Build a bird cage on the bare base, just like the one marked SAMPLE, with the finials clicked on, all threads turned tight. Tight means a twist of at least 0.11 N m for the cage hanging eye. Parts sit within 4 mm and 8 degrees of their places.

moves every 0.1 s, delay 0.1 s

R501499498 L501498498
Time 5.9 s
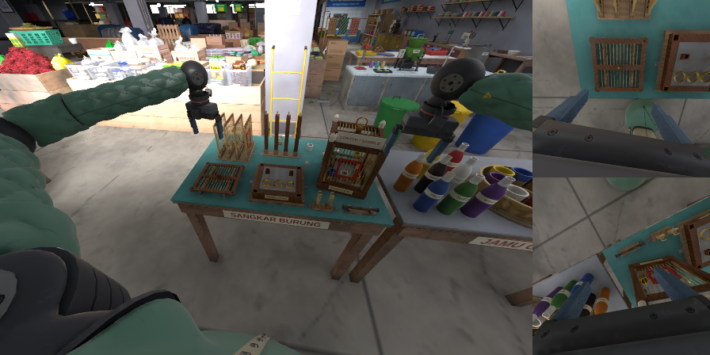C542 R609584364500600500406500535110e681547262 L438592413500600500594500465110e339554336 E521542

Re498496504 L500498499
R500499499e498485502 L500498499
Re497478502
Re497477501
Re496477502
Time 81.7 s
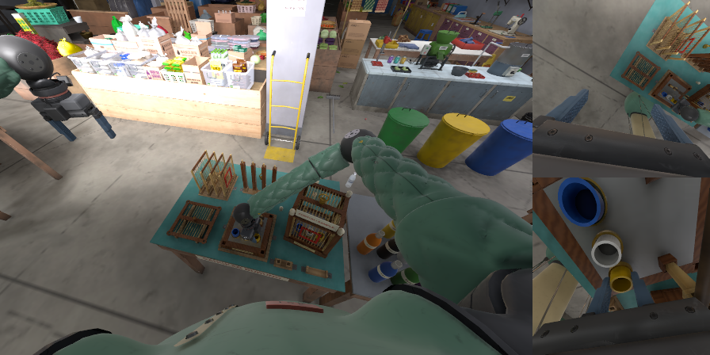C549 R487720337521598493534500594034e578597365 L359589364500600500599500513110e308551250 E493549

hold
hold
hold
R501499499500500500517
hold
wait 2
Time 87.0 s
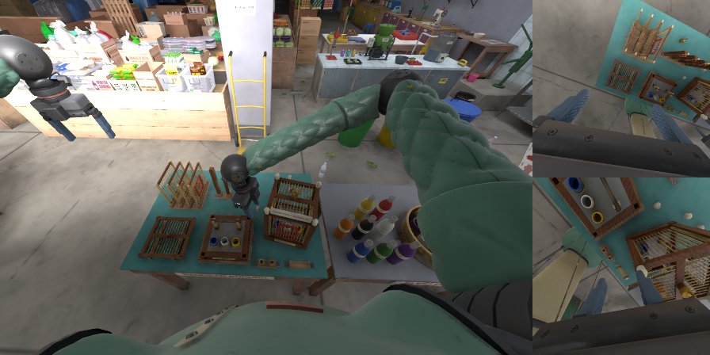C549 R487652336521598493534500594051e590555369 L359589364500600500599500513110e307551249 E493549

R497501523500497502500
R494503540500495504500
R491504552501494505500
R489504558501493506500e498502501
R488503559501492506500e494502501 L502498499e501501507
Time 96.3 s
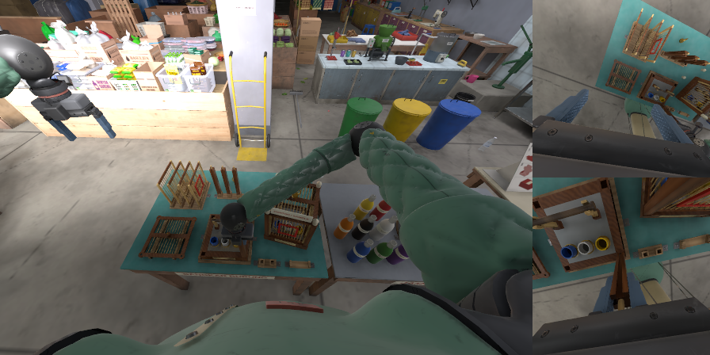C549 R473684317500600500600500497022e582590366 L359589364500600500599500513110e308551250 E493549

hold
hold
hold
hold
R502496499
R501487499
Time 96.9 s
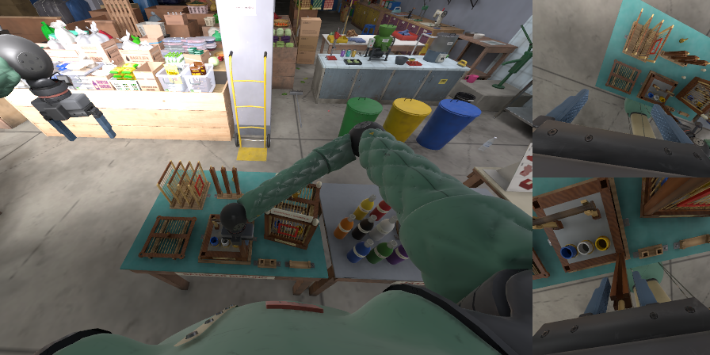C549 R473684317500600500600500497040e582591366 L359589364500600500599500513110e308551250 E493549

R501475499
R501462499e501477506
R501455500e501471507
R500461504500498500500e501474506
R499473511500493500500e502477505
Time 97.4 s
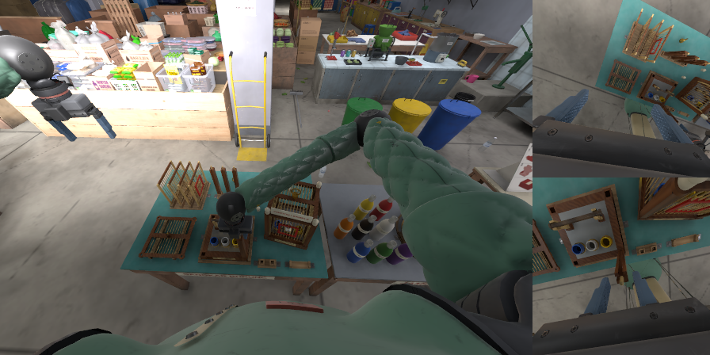C549 R473667317500600500600500497040e583582368 L359589364500600500599500513110e307551250 E493549

R496482529500486500500
R494488545500479500500
R492492555500473500500e501476503
R491494558500471500500e496478503
R490495560501470500500e495482503
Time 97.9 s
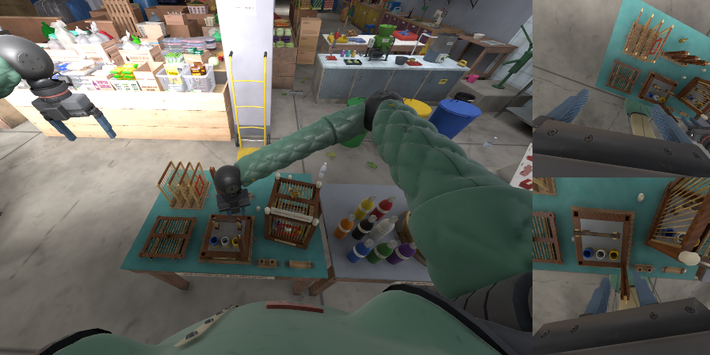C549 R469660339500600500594500533040e585568370 L359589365500600500599500513110e307551250 E493549

R491497558501471501500e493488502
R490497559500471501500e490492502
R491497559500471500500e486493503
R491499559501470500500
R491499558501471501500
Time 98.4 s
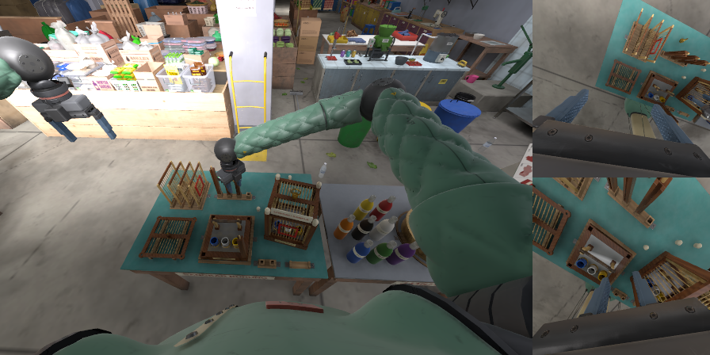C549 R463659368500600499567500574040e583560371 L359590364500600500599500513110e307551249 E493549

R490499560501470501500
R491502559501470500500
R492504555501473500500
R492507548501476501500
R496513531501484501500
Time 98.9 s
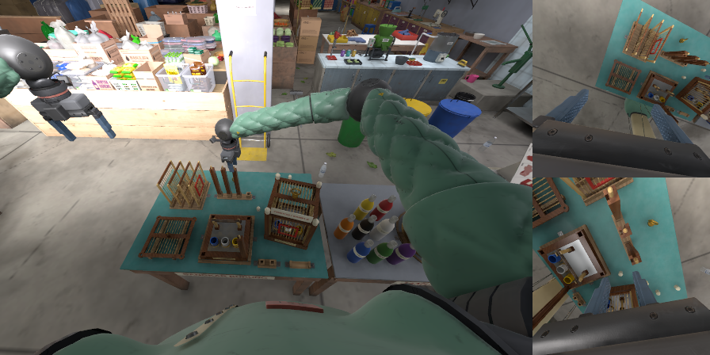C549 R458660400500600499519501598040e574561372 L359589364500600500599500513110e308551249 E493549

R499519515501491500500
R500526504e483518499
R501530500
R501531499
R501532498
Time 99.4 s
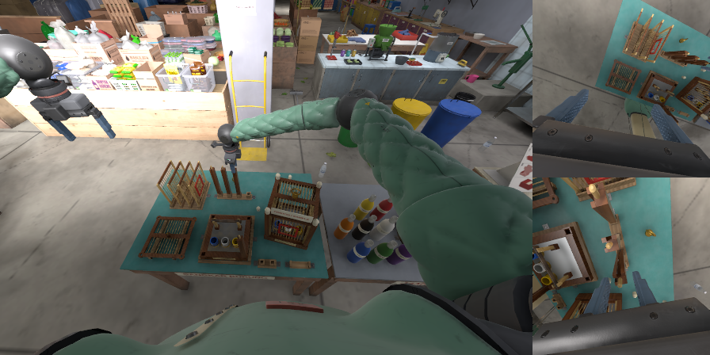C549 R456674410500600500503500600040e568568372 L359589364500600500599500513110e308551249 E493549

R501526499
R501521498
R501509499
hold
hold
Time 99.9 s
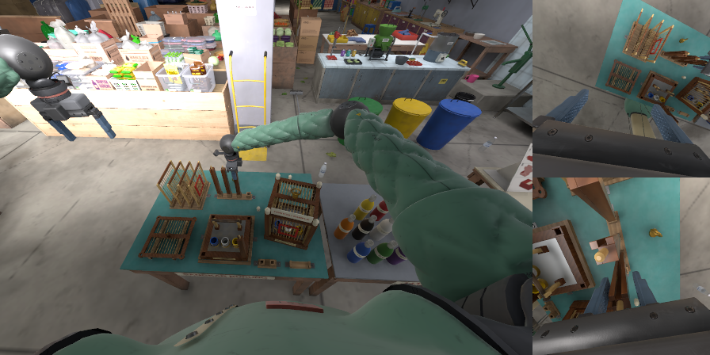C549 R456685409500600500503500600040e566576370 L360589364500600500599500513110e308551249 E493549

hold
R501499499500500500460
hold
hold
hold
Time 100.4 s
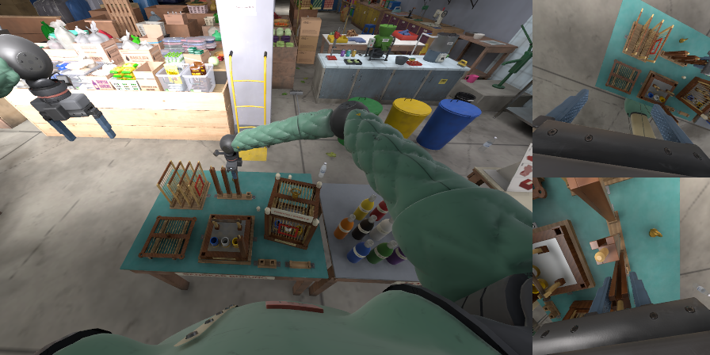C549 R456685410500600500503500600021e566576371 L359589364500600500599500513110e308551249 E493549

hold
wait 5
R501496499
R501487499
R502477499
R502467499
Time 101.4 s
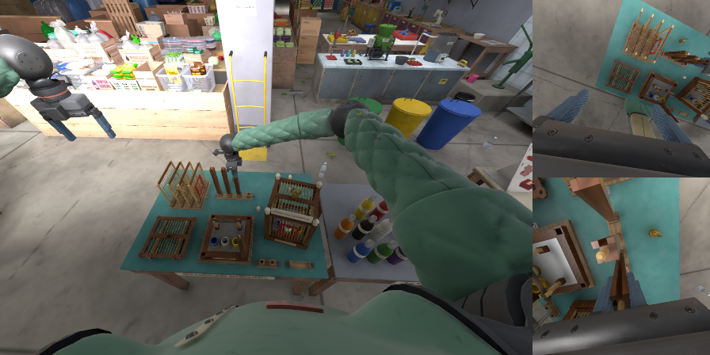C549 R456683409500600500503500600022e566575371 L359589364500600500599500513110e308551249 E493549

R503464496
R507470485
R513481471e512491500
R519488458e518492499
R522493450e520495498
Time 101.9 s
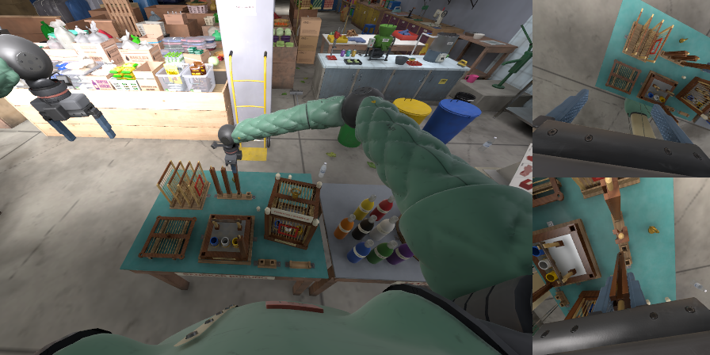C549 R459669403500600501503499600022e574566371 L360589364500600500599500513110e308551249 E493549

R524498446499500500500e521500497
R524501445e518501497
R523504447
R520507454499499500500
R514510467
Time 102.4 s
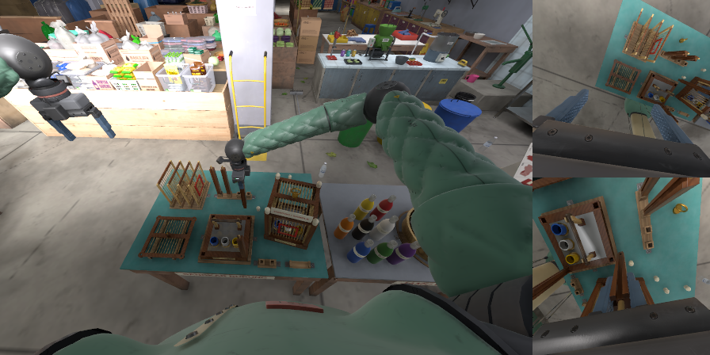C549 R471668376500600500503500600022e587562370 L359589364500600500599500513110e307551249 E493549

R508511481
R504507492
hold
R501498499
hold
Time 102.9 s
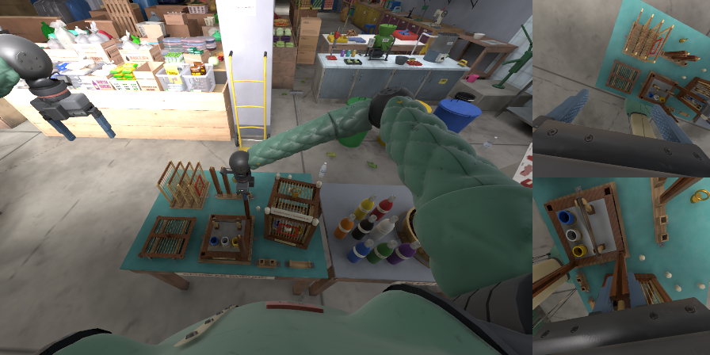C549 R475672367500600499502501600022e590565369 L359589364500600500599500513110e307551249 E493549

hold
hold
R501500499
R501503499501501500500
R501504499
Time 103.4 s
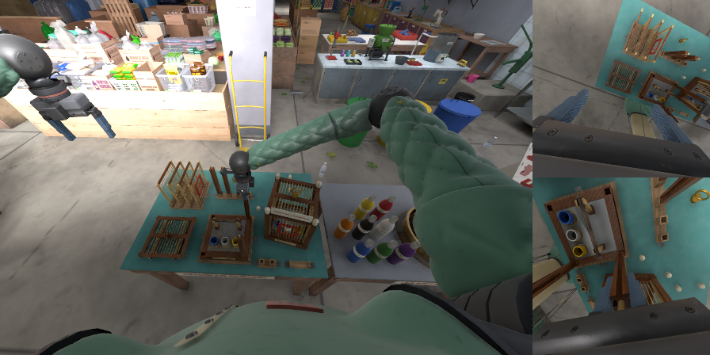C549 R474673367500600500503500600022e590565369 L359589364500600500599500513110e307551249 E493549

R501504499
R502504499
R502504499
R501504499
R501505499
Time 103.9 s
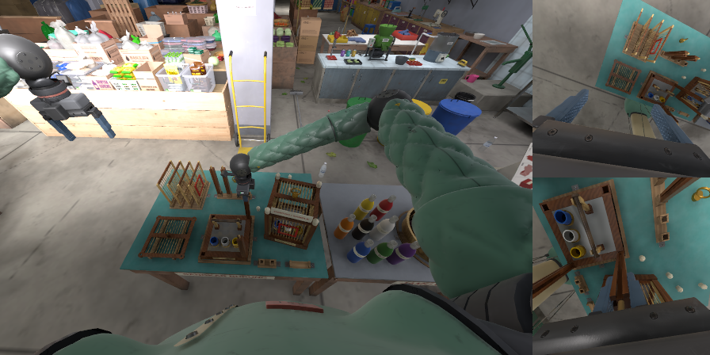C549 R475676367500600500503500600022e590567369 L359589364500600500599500513110e307551249 E493549

R501505499
R501504499
R501504499
R501504499
R501504498
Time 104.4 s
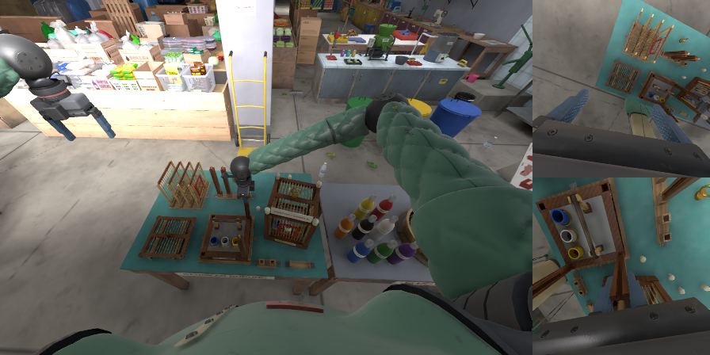C549 R475679367500600500503500600022e589569369 L359589364500600500599500513110e307551249 E493549

R501504498
R501504499
R502504499
R502504499e492503501
R501505499
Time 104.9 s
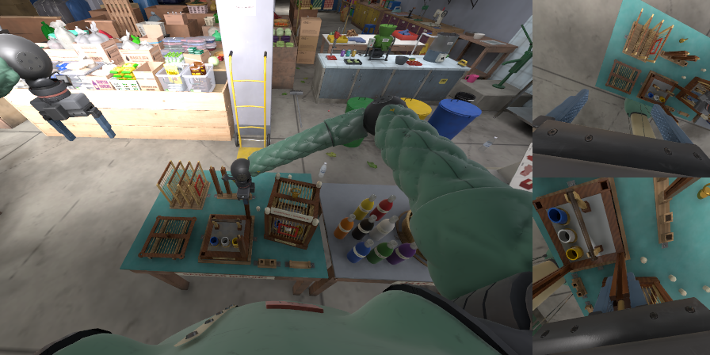C549 R475682366500600500503500600022e589571369 L359589364500600500599500513110e307551249 E493549

R501504499
R501504499
hold
hold
R502500499500500500518
hold
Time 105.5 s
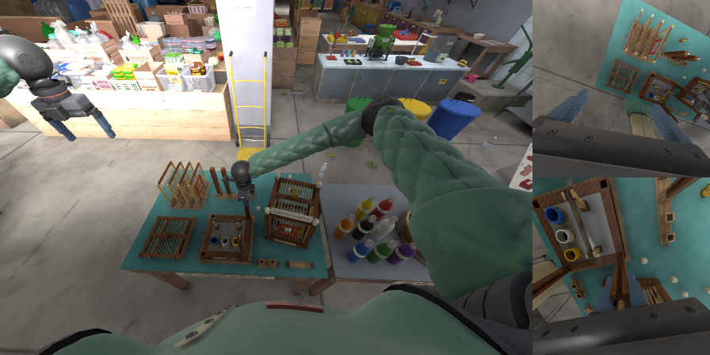C549 R475684367500600500503500600022e588572369 L359589364500600500599500513110e307551249 E493549

hold
hold
hold
hold
hold
R501491499
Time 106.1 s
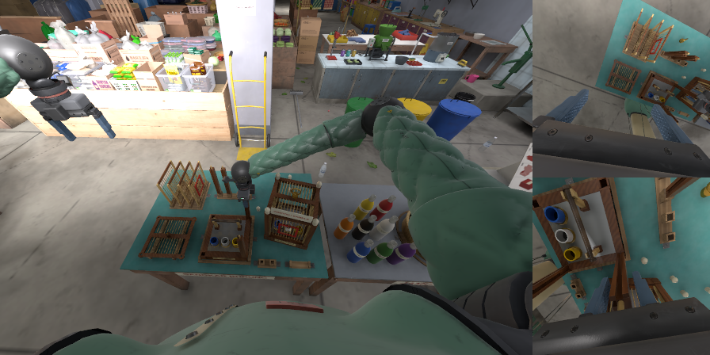C549 R475685366500600500503500600040e588572369 L359589364500600500599500513110e307551249 E493549

R501480499
R501464499
R501452499
R497452502500503500500e498474503
R492461507500508500500
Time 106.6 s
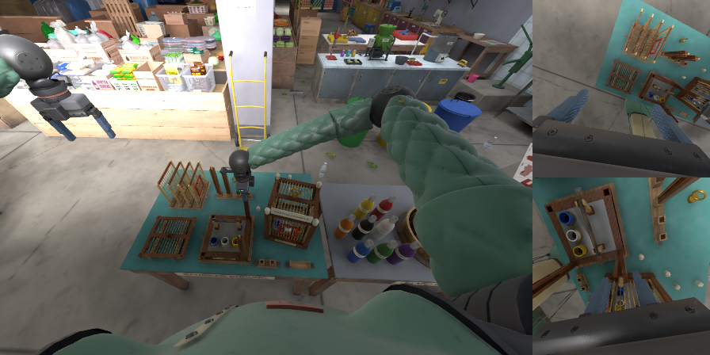C549 R474668367500600500504500600040e591564369 L359589364500600500599500513110e307551249 E493549

R483472516500517500500
R474481525500526500500
R469490528499530500500
R467494530500531500500
R468497530500531500500
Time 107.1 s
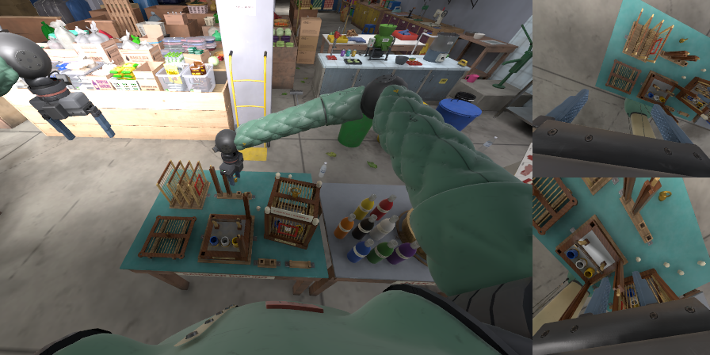C549 R461656379500600499544500590040e583558371 L359588364500600500599500513110e307551250 E493549

R468498529501531500500e459508504
R468499529501532500500
R467499531501532501500
R467502531501532501500
R467503531501532500500
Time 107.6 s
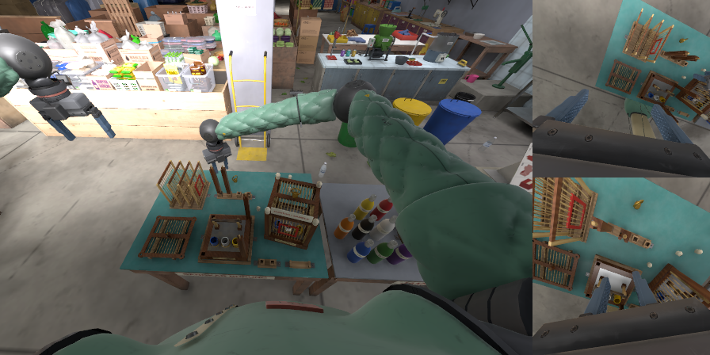C549 R443657395500600499587500549040e565563372 L359589364500600500599500513110e308551249 E493549

R468505529500531500500
R470506528501530500500
R478512521501522500500
R487518512501514501500
R496524505501507501500
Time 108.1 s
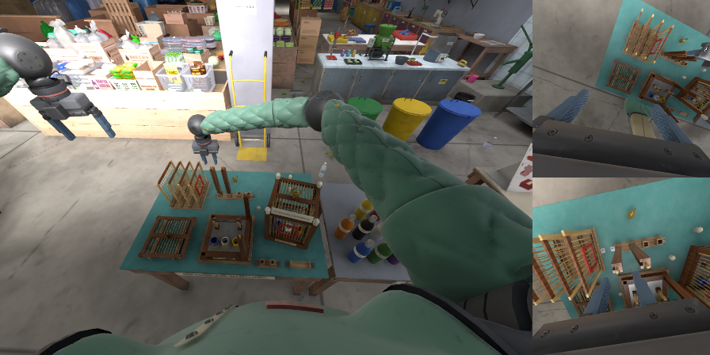C549 R428662409501600499600499500040e545569371 L360589364500600500599500513110e308551249 E493549

R500529501
R501531499
R502531499
R501529499
R500523499
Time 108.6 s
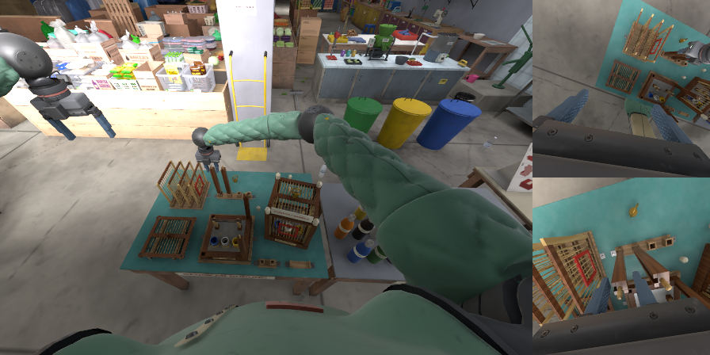C549 R427679410500600499600500497040e540579368 L360589364500600500599500513110e308551249 E493549

R501515498
hold
hold
hold
R501499499500500500460
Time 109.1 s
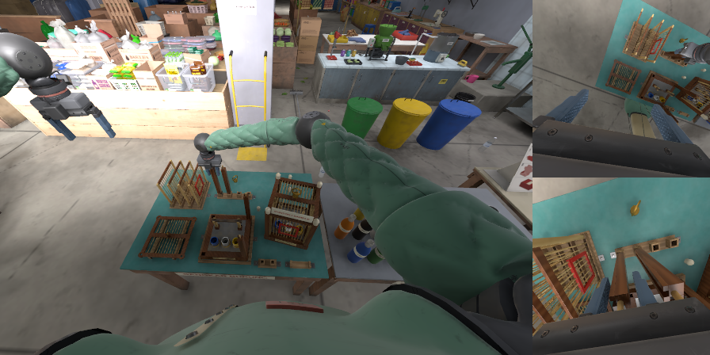C549 R427684410500600500600500497040e539583367 L360589364500600500599500513110e308551249 E493549

R501499499
hold
hold
hold
hold
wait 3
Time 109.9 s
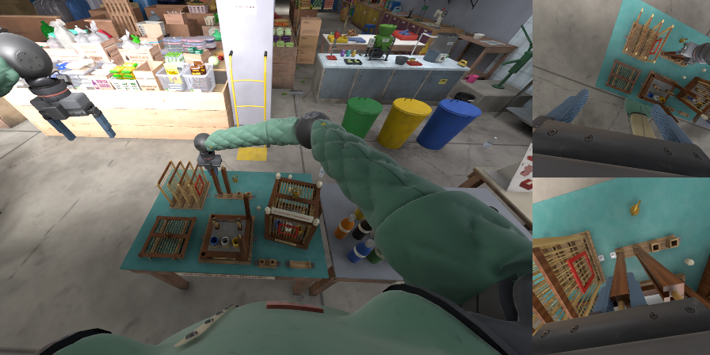C549 R427685410500600500600500497022e539583367 L360589364500600500599500513110e308551249 E493549

R501490499
R501478499
R501461498500499500500
R501448496500497500500e499474504
R501447488500489500500
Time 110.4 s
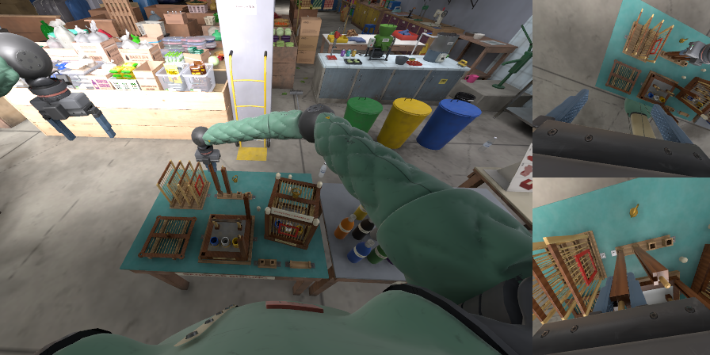C549 R427676410500600500600500497022e541578368 L360589364500600500599500513110e308551249 E493549

R501452478500479500500
R500465470500473500500
R500473467500470500500
R500480465500467500500
R499485467500467500500
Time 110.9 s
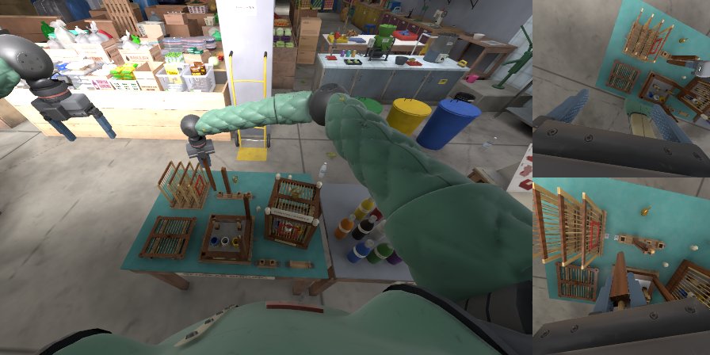C549 R426655398500600500593500536022e547564372 L360589364500600500599500513110e308551249 E493549

R499488466499468500500
R500490465499468500500
R500491465500467500500
R500493466500467500500
R500494466500468500500
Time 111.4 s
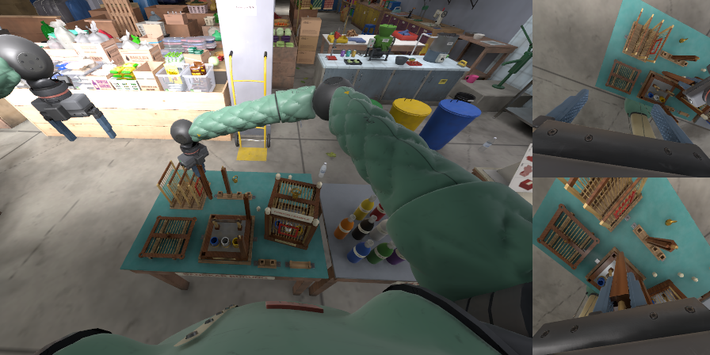C549 R426649380500600500555500584022e549560372 L360589364500600500599500513110e308551249 E493549

R500495466500469500500e491499499
R500496465500467500500e489499499
R500497465500467500500e488500499
R500498465500467500500e489502499
R499497466500468500500e490501499
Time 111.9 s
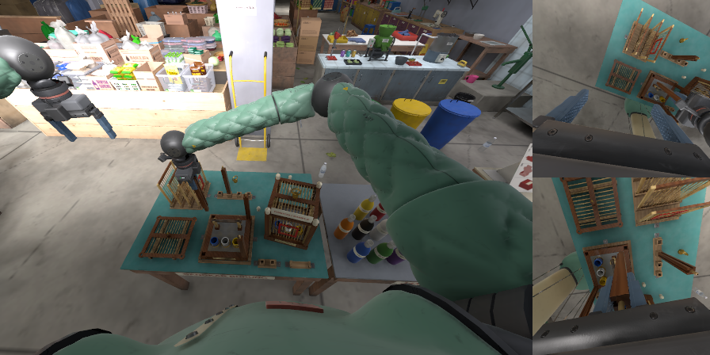C549 R425647360500600501490499600022e547557372 L360589364500600500599500513110e308551249 E493549

R500499465499467500500e486502498
R500500466499468500500 Le502502508
R500502466500468500500
R501505465500468500500
R500504466500468500500e484500498
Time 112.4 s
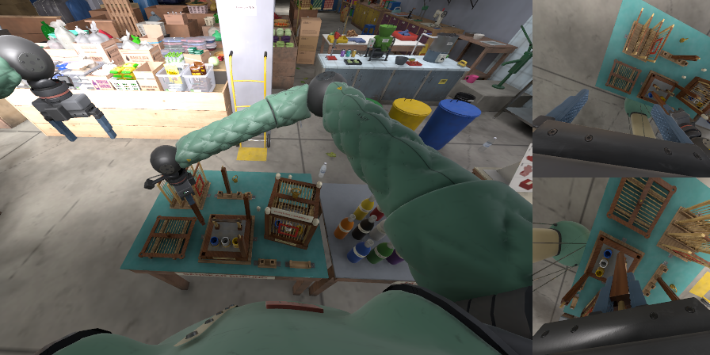C549 R424648342500600500434500575022e543557372 L360589364500600500599500513110e308551250 E493549

R500510465500467500500 Le501502506
R500514466500467500500
R500518466500468500500
R501529468500471500500
R500537474500476500500
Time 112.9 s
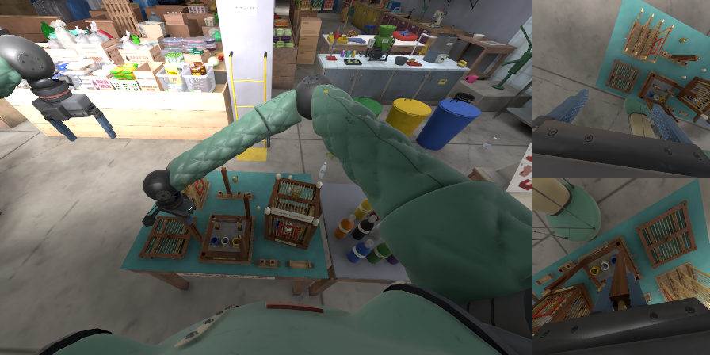C549 R424657324500600500403500523022e535558371 L360589364500600500599500513110e308551250 E493549

R500537482500484500500
R501528491500492500500
R502517496
R502506499
hold
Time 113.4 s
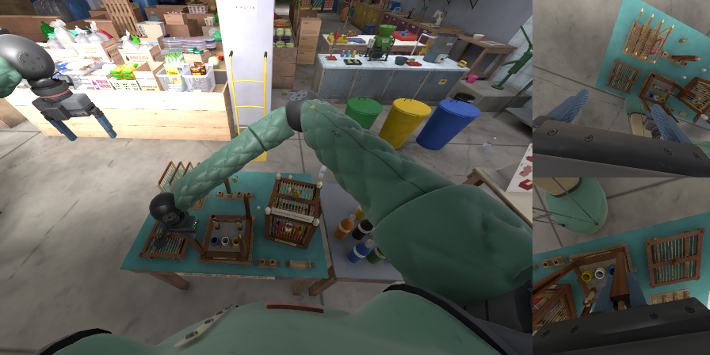C549 R424673318500600500400500503022e529568368 L360589364500600500599500513110e309551250 E493549

hold
hold
R500500499
R500502499
R501504499501500501500
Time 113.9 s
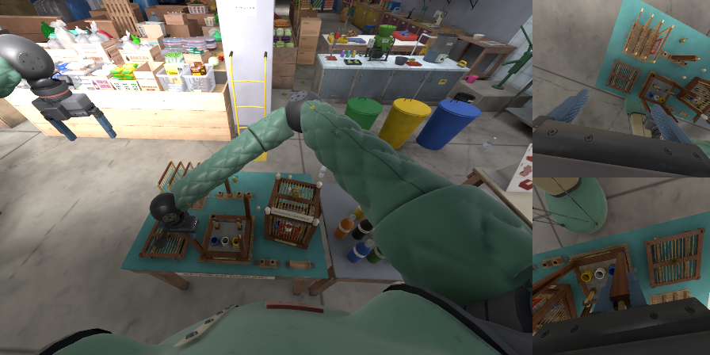C549 R424673318500600500400500503022e528568368 L360589364500600500599500513110e308551250 E493549

R501504499
R501504499
R501504499
R502504498
R501504498
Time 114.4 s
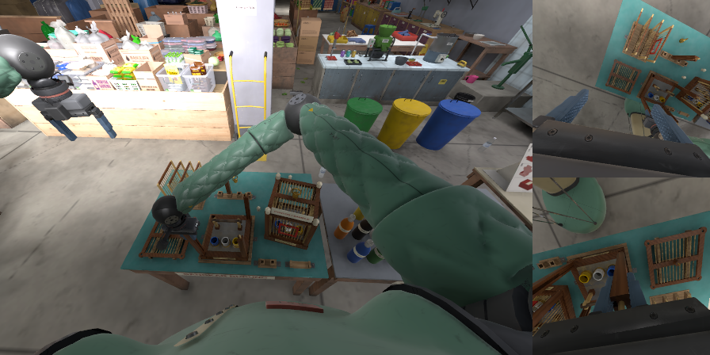C549 R424676318499600501400499503022e528570368 L360589364500600500599500513110e308551250 E493549

R501504499
R501504499
R501504499
R501504499
R501504499
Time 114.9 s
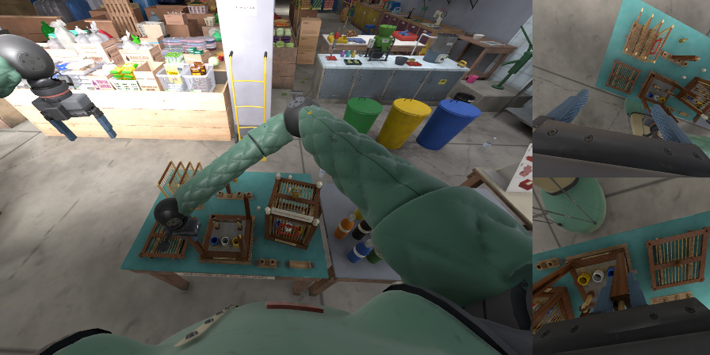C549 R424679318500600501400500503022e528572368 L360589364500600500599500513110e308551250 E493549

R501504499
R501504499
R501504499
R501504499
R501504499
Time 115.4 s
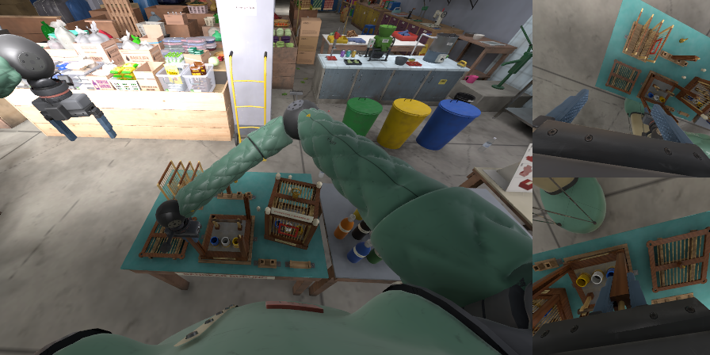C549 R424682318500600501400500503022e527574367 L360589364500600500599500513110e308551250 E493549

R501504499
R501503499
R501501499
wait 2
R501499499500500500518
hold
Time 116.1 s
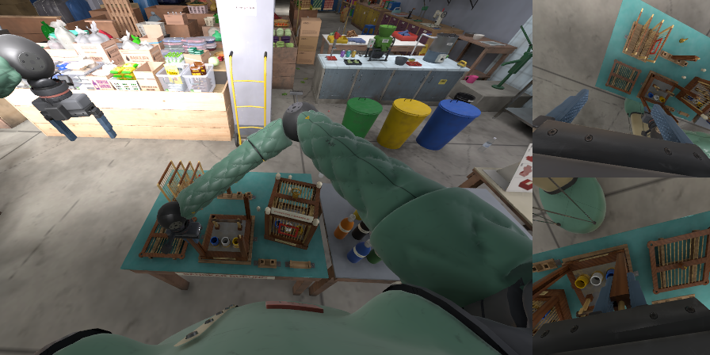C549 R424684318500600501400500503022e527575367 L360589364500600500599500513110e308551250 E493549

hold
hold
hold
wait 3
R501495499
R501485499
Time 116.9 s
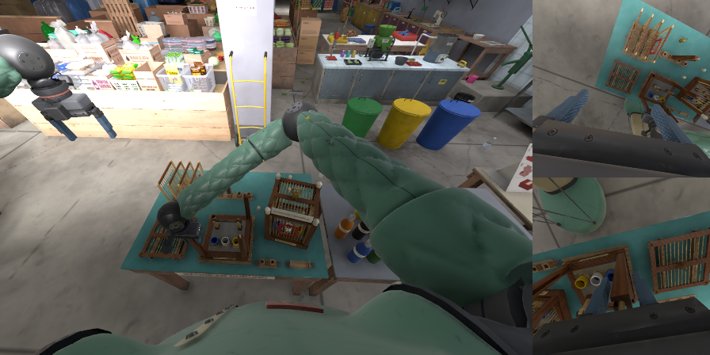C549 R424684318500600501400500503040e527575367 L360589364500600500599500513110e308551250 E493549

R501472499
R501459499
R502455500500501500500
R503463505500503500500
R504473515500508500500
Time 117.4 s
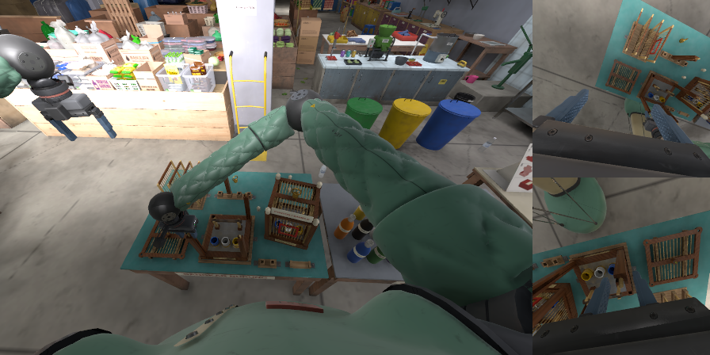C549 R424669318500600501400500503040e529566369 L360589364500600500599500513110e308551250 E493549

R508483531500516500500
R511488547500523500500
R513492556500527500500e525500504
R513494557500529500500e522501503
R513496558500530500500e521504502
